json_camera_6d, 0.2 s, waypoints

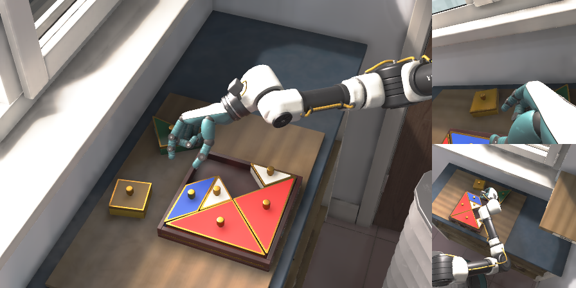R -66 29 1332, -33 94 2, -89 -32 33, 27, tips 15 18 125, 15 76 126, 6 43 74, -10 40 65, -21 39 57. Base. Camera 1084, 0 -69 -72
{"arm": {"position": [-0.066, 0.029, 1.332], "rotation": [-0.316, -0.092, -0.944, -0.890, -0.317, 0.329], "gripper": 0.027, "thumb": [0.015, 0.018, 0.125], "index": [0.015, 0.076, 0.126], "middle": [0.006, 0.043, 0.074], "ring": [-0.010, 0.040, 0.065], "little": [-0.021, 0.039, 0.057]}, "base": [0.000, 0.000, 0.000]}

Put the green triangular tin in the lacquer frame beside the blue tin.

{"arm": {"position": [-0.078, -0.004, 1.364], "rotation": [-0.248, -0.062, -0.967, -0.936, -0.244, 0.255], "gripper": 0.027, "thumb": [0.015, 0.018, 0.125], "index": [0.016, 0.075, 0.126], "middle": [0.006, 0.044, 0.074], "ring": [-0.010, 0.040, 0.065], "little": [-0.022, 0.039, 0.058]}, "base": [0.000, 0.000, 0.000]}
